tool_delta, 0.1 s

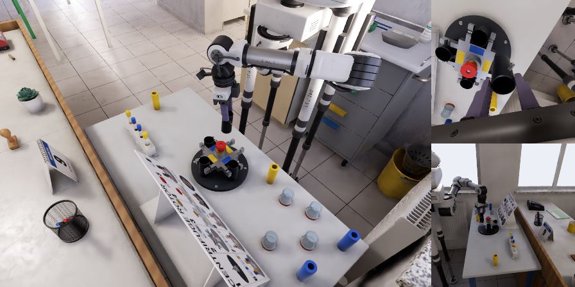R 54 569 661, 14 99 -5, 30 1 95, 37. Base. Camera 774, 2 74 67, 100 -2 0

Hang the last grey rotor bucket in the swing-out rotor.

R468483516497499486491 B500500500
